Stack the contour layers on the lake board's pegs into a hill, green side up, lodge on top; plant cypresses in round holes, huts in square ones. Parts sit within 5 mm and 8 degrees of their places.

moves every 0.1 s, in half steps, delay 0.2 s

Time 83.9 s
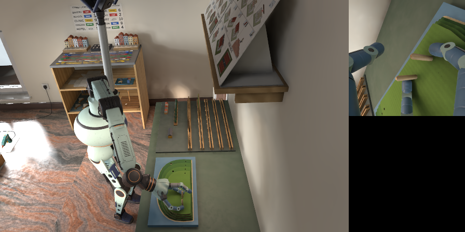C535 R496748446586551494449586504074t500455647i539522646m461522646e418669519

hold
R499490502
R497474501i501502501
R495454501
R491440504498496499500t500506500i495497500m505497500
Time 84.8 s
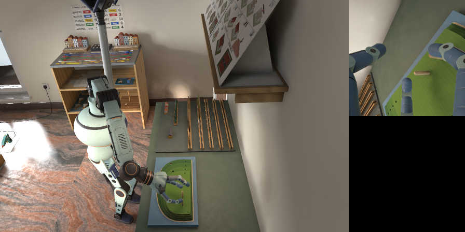C535 R494736448586551496449586500065t500460647i535521647m465520647e416659521

R511470555482468503500t500511500i490494500m510494500
R515476565482466503500t500506500i495497500m506497500
R518482568485468503500t500503500i495497500m505498500
R519484574485468503500t500503499i496497499m503498499
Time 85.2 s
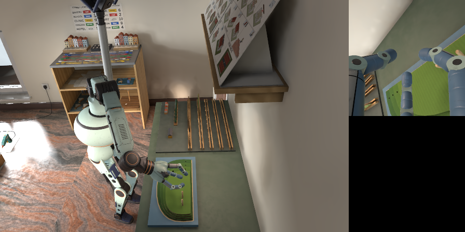C535 R496727458585553506450584479035t500476647i523514647m477513647e417650525

R521486578482466503500t500510496i488493495m511493495
R524486581482466503500t500503499i496497499m504498499
R521490582485468503500t500498501i501501501m499500501
R522490585485466503500
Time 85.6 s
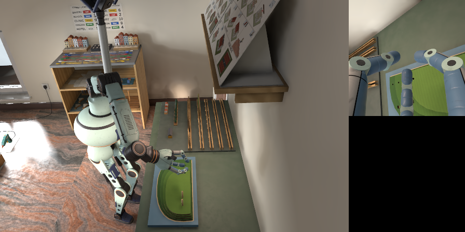C535 R500723474581556519456578455022t500482646i516510646m483510645e420642530

R524492589485466503500
R524494589484468504500m499501501
R523494590482466503500
R523494590483466501500
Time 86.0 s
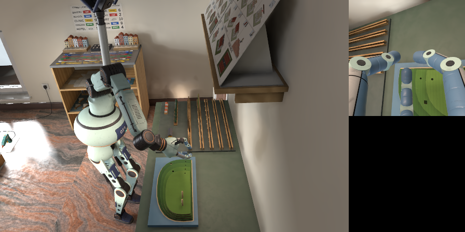C535 R505721493573561531468571437023t500480646i517510646m483510646e424635538

R525494591485466503500
R524496593485466503500
R525496596483466501500
R523496595483468501500
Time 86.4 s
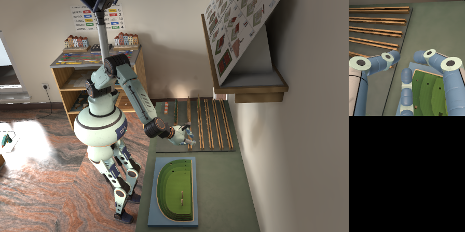C535 R510720514563567539485560422024t500480646i517510647m482510647e429628547

R522496597483468501500
R522498597484468500500
R522498597484466500500
R521498594483466501500
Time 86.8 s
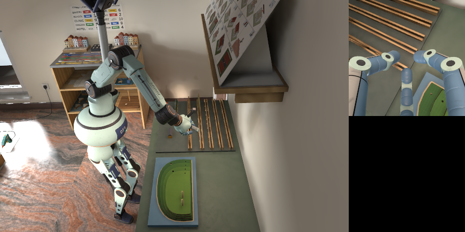C535 R515719535552573544505549413024t500480646i517510647m482510647e433622558

R520498596482468499500
R521498598482468499500
R519498597484468500500
R517500596484468500500
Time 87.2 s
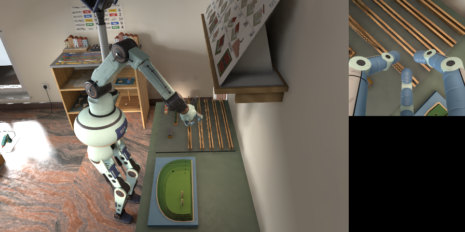C535 R520719556541579546528537411024t500480646i517510647m482510647e437618569

R519500597483468497500
R518500599483468497500
R516500595483468497500
R517502594483468497500
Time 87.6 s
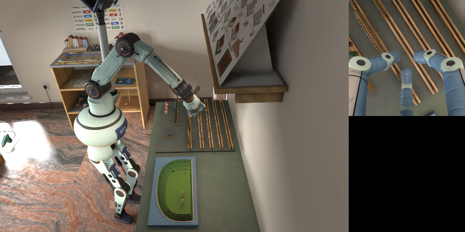C535 R524719578530585543550525417024t500480646i517510647m482510647e440616580

R516504595483468497500
R515504597481468496500
R512504593482468494500
R512506590484468495500
